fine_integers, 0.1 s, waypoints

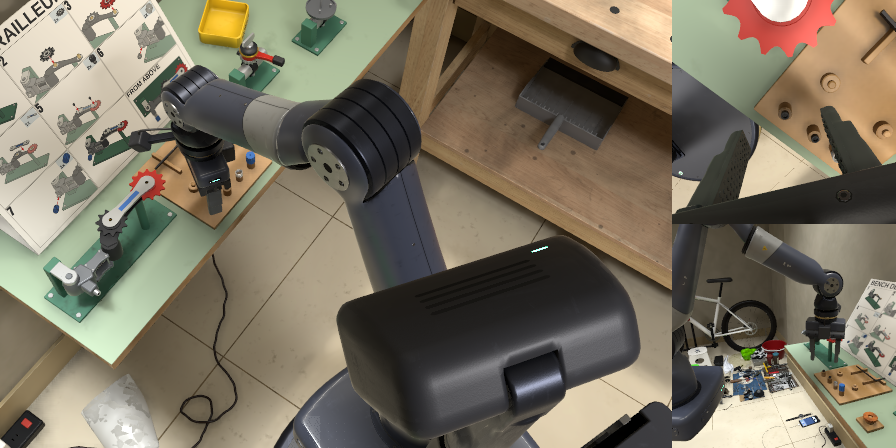R 512 100 74, 0 1 -100, 98 -19 -1, 61. Base. Camera -107 352 1147, 37 -31 -87, -56 -83 6
51220,9992,7432,-24093,-19975,-97,6062,0,0,0

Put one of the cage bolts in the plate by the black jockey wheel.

51170,9776,6561,-23739,-20473,67,1862,117,-46,-1
